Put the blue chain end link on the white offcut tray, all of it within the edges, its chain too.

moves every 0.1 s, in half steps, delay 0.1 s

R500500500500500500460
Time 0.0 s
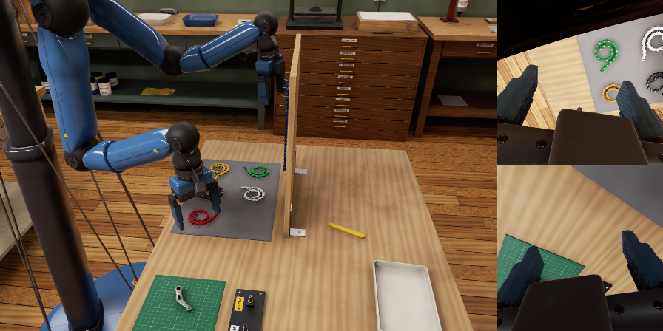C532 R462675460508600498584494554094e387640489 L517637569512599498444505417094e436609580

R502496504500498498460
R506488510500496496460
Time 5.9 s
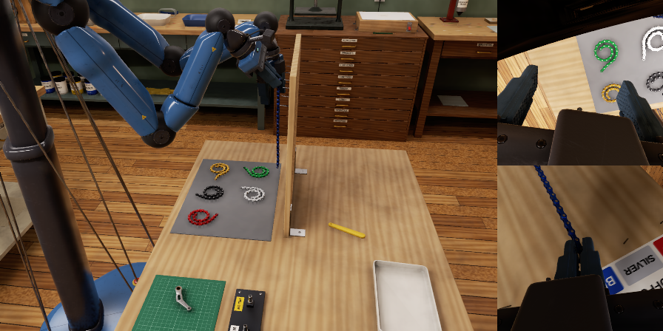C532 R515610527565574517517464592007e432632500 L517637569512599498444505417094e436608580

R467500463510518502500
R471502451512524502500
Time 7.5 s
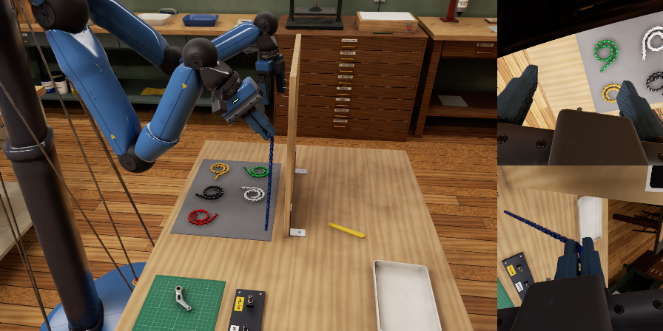C532 R510616456563577491576436486007e428634475 L517637569512599498444505417094e436609580

R555500427528544491500
R565498433528542491500
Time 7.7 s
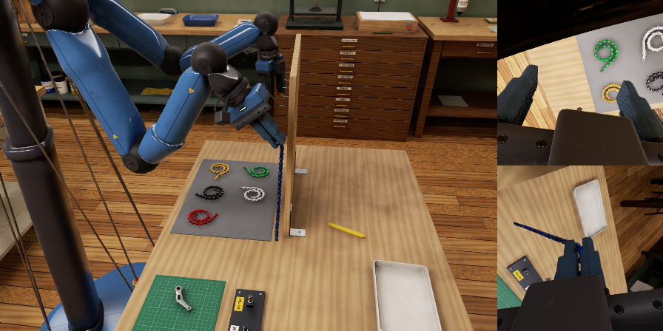C532 R516616447564576489570437467007e431632471 L517637569512599498444505417094e436609580

R573498437528542489500
R577498439530542489500
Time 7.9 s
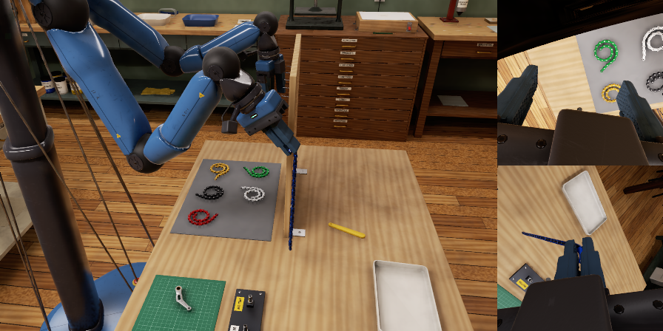C532 R523616440564576487561440449007e436629468 L517637569512599498444505417094e436609580

R579496441530542489500
R581496441528542487500
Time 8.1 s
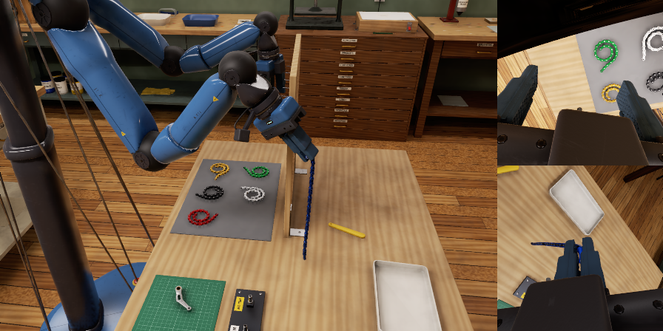C532 R532616433564575486549445433007e442625464 L517637569512599498444505417094e436609580

R579496443528542487500
R579496443530542489500
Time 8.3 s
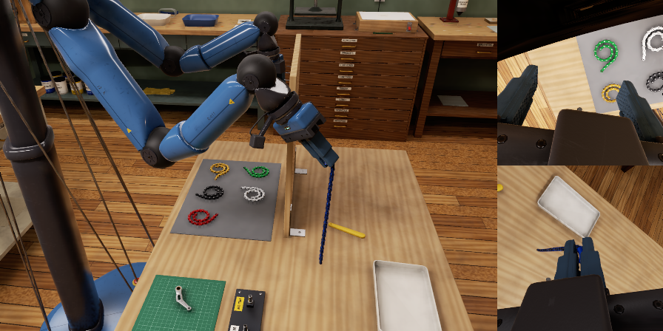C532 R541616426565574483535452420007e447621461 L517637569512599498444505417094e436609580

R581496445530542489500
R581496447528542487500
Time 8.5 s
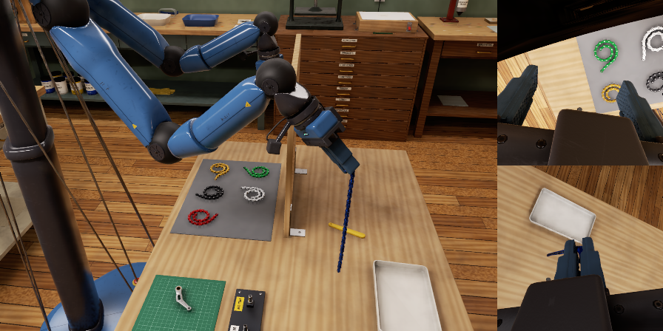C532 R550616420564574482520461410007e453615458 L517637569512599498444505417094e436609580

R579496447526542490500
R573496451526538490500
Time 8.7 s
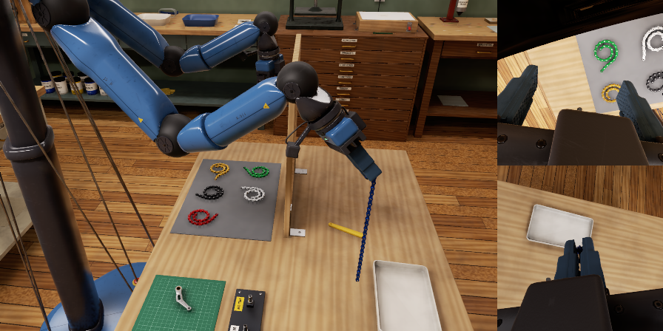C532 R559616413564574479503471404007e459608455 L517637568512599498444505417094e436609580

R565496457522534490500
R555496463518528492500
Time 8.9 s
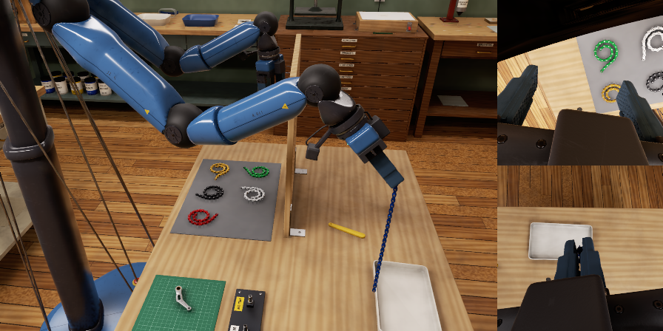C532 R567616408564574478488481403007e464600452 L517637569512599498444505417094e436609580

R547496471516524494500
R538496477514520494500
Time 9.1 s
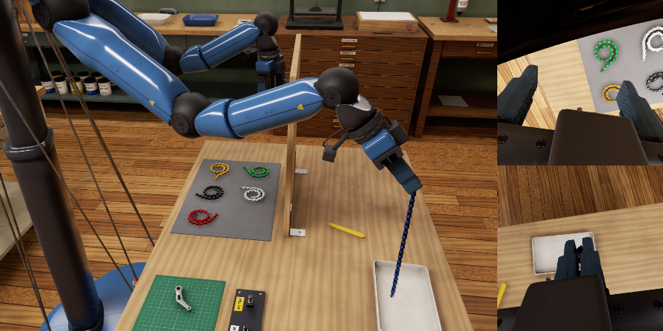C532 R573616404563574476477488403007e467593450 L517637568512599498444505417094e436609580

R528496483510514496500
R518496490506508498500
